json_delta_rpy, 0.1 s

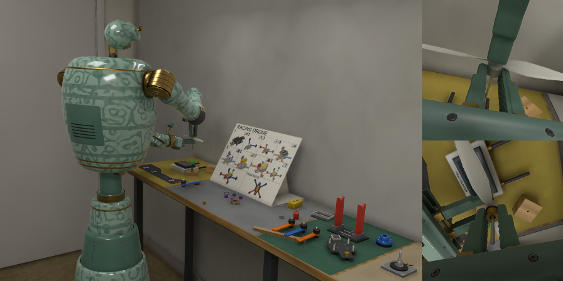R 548 -128 1050, 0 0 -100, 79 -62 0, 15. L 542 -125 1012, 86 -49 -11, -49 -87 0, 16. Base. Camera -1519 -1202 1483, 89 41 -20, 43 -90 3

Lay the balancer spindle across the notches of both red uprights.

{"right": {"position": {"x": 0.5, "y": -0.1, "z": 0.5}, "rotation": {"roll": 0.0, "pitch": 0.0, "yaw": -8.2}, "grip": 0.10}, "left": {"grip": 0.00}}
